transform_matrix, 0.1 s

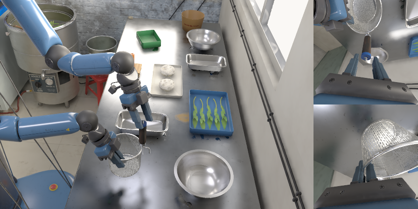R 547 -136 894, 49 -4 -87, 16 99 5, 10. L 626 -81 1063, 35 -25 -90, 58 81 0, 42. Base. Camera 697 -864 1796, -3 77 -64, 100 7 4
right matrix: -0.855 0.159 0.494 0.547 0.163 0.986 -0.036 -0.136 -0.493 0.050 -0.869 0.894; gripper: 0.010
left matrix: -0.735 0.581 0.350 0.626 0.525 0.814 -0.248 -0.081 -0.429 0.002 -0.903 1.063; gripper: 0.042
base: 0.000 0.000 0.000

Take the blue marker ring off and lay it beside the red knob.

right matrix: -0.856 0.157 0.493 0.547 0.156 0.987 -0.045 -0.136 -0.493 0.038 -0.869 0.894; gripper: 0.000
left matrix: -0.735 0.581 0.350 0.626 0.524 0.814 -0.251 -0.082 -0.431 -0.001 -0.903 1.063; gripper: 0.002
